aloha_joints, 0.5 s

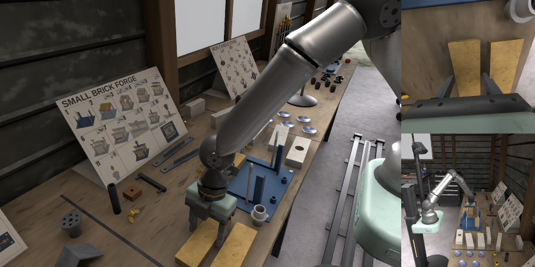R joints -43 42 -6 104 23 30 111, 442 362 28, 0 17 -99, -100 3 0, 66. Torso joints 516. Base. Camera 242 708 556, 45 -72 -52, -85 -53 0
[-0.758, 0.735, -0.103, 1.811, 0.407, 0.522, 1.936, 0.60, 0.516, 0.000, 0.000, 0.000]

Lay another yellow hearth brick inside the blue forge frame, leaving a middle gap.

[-0.747, 0.740, -0.092, 1.815, 0.416, 0.508, 1.924, 0.56, 0.516, 0.000, 0.000, 0.000]
